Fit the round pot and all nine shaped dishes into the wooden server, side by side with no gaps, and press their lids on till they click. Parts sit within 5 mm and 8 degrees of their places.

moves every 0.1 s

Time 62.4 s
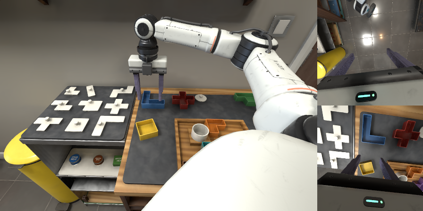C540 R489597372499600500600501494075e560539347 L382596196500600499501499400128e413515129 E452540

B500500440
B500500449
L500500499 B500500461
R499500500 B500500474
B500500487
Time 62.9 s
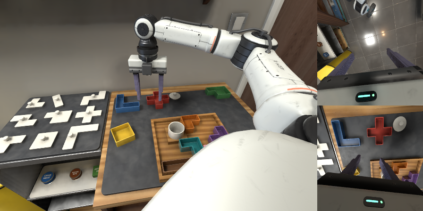C540 R489597372499600500600501494075e559539347 L382596195500600499501499400128e413515128 E452540

R498500499 L500500499
hold
hold
hold
R495502501500506500460
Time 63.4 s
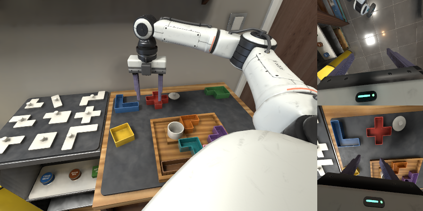C540 R489597372500600500600500493075e559539347 L382596195500600500501500400128e413515128 E452540

R488504502500514500460
R482507504500522500460
R478508505500527500500
R475508506500529500460
R475508506500530500478
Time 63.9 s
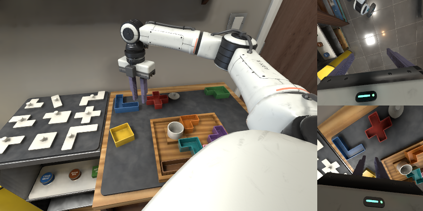C540 R477601374500600500585500448035e549540349 L382596195500600500501500400128e413515128 E452540

R475508505501530500500
R475508505501530501500e477498500
R476508505501530501500
R476508506500530500500
R476510505500529500500
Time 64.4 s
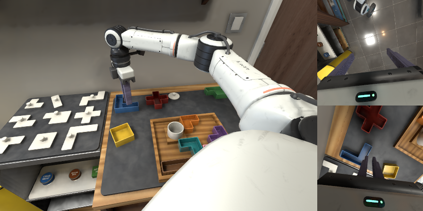C540 R464606377500600500543500409017e534541348 L382596195500600500501500400128e413515128 E452540

R477510505501527500500
R482509504501521501500
R489507503500514501500
R495504501
hold
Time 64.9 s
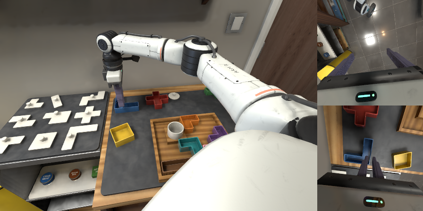C540 R457609378500600500515500401017e525543347 L382596195500600500501500400128e413515128 E452540

R500500500501500500500
hold
R500500500
R500501500
R500508500
R499515500
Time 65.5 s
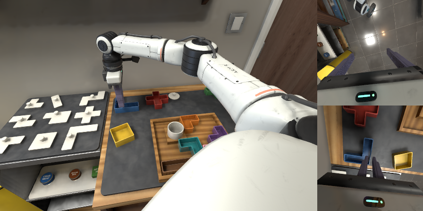C540 R457611378500600501515501401017e525543347 L382596195500600500501500400128e413515128 E452540

R499515500
R500512500
R500508500
R500505500
hold
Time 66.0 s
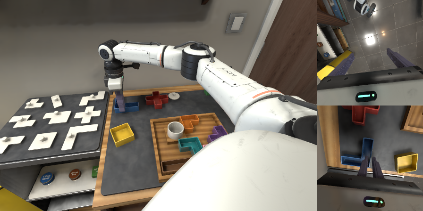C540 R457617378500600501515501401017e525546347 L382596195500600500501500400128e413515128 E452540

hold
R500500500
hold
R500500500499500500484
hold
R500500500500500500500
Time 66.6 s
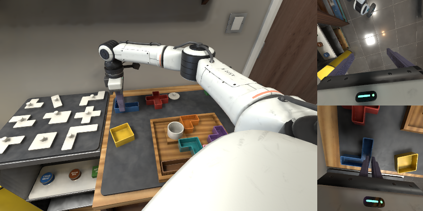C540 R457617378500600500515500401003e525546347 L382596195500600500501500400128e413515128 E452540

hold
R500500500
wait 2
R501489499500501500500
R504478497500504500500e507487502
R512469491500515500500
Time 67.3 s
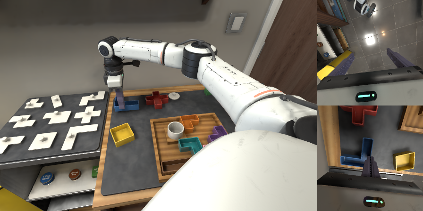C540 R457613378500600500513500401003e526544347 L382596195500600500501500400128e413515128 E452540

R522467484500525500500
R527474480500531500500
R528483478499533500500
R528491477499534500500
R529495478499534500500e533497499
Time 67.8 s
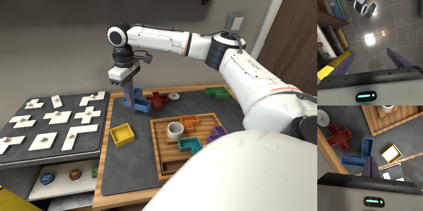C540 R471601367499600501456501410003e544540349 L382596195500600500501500400128e413515128 E452540

R529497478499534500500e531498498
R529499477499534500500e531499496
R529501477499534499500
R529502478499534499500
R528502478500533500500
